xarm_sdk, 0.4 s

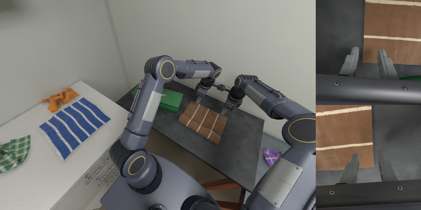R 594 -47 56, -1 0 -100, 100 1 -1, 32. L 591 110 57, 0 0 -100, -100 -1 0, 32. Base. Camera 35 44 629, 50 36 -79, 58 -81 0
right.set_servo_cartesian([593.6, -46.8, 56.4, -179.6, 0.0, 90.6])
right.set_gripper_position(250)
left.set_servo_cartesian([591.3, 110.3, 57.1, -179.8, -0.1, -89.5])
left.set_gripper_position(250)
base.move(0.0, 0.0, 0.0)

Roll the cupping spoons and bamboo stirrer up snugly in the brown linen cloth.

right.set_servo_cartesian([593.3, -46.9, 33.4, -179.6, 0.0, 90.6])
left.set_servo_cartesian([591.8, 109.4, 34.0, -179.8, -0.1, -89.5])
base.move(-0.1, -0.2, 0.0)
